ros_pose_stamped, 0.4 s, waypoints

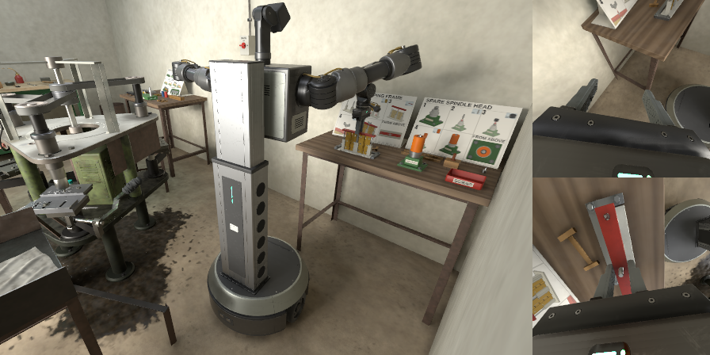R 515 -287 920, 0 0 -100, -99 14 0, 24. L 474 309 1004, 47 -61 -63, -88 -31 -36, 79. Base. Camera -900 -677 1330, 74 51 -44, 57 -82 0
right_pose: {position: {x: 0.5152, y: -0.2865, z: 0.9197}, orientation: {x: -0.655, y: 0.756, z: 0.001, w: 0.002}}
right_gripper: {position: 0.0238}
left_pose: {position: {x: 0.4736, y: 0.3093, z: 1.0036}, orientation: {x: 0.692, y: -0.581, z: 0.419, w: 0.091}}
left_gripper: {position: 0.0795}
base: {forward: 0.0000, left: 0.0000, turn_left: 0.000}

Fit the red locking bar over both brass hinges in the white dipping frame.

right_pose: {position: {x: 0.5164, y: -0.2840, z: 0.9191}, orientation: {x: -0.654, y: 0.757, z: 0.001, w: 0.002}}
right_gripper: {position: 0.0000}
left_pose: {position: {x: 0.4742, y: 0.3084, z: 1.0033}, orientation: {x: 0.692, y: -0.581, z: 0.418, w: 0.091}}
base: {forward: 0.0001, left: 0.0000, turn_left: -0.001}
